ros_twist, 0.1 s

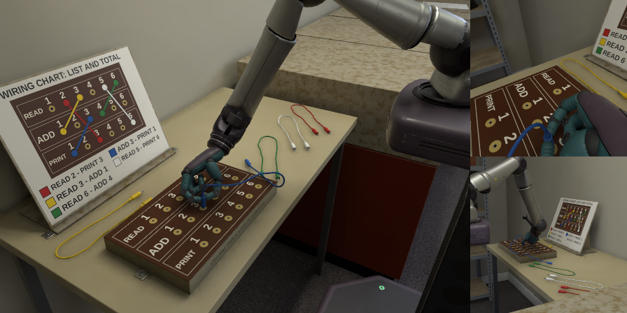R 476 372 57, -47 48 -74, 72 69 0, 1, tips 18 35 106, 20 57 108, 7 45 63, -10 42 56, -22 41 51. Base. Camera 52 927 612, 44 -73 -52, -85 -52 0

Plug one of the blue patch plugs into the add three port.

twist: {linear: {x: 0.003, y: -0.009, z: -0.011}, angular: {x: 0.00, y: 0.00, z: 0.00}}
gripper: {position: 0.000}
thumb: {thumb_x: 0.000, thumb_y: 0.000, thumb_z: 0.000}
index: {index_x: 0.000, index_y: 0.000, index_z: 0.000}
middle: {middle_x: 0.000, middle_y: 0.000, middle_z: 0.000}
ring: {ring_x: 0.000, ring_y: 0.000, ring_z: 0.000}
little: {little_x: 0.000, little_y: 0.000, little_z: 0.000}
cmd_vel: {linear: {x: 0.000, y: 0.000}, angular: {z: 0.00}}
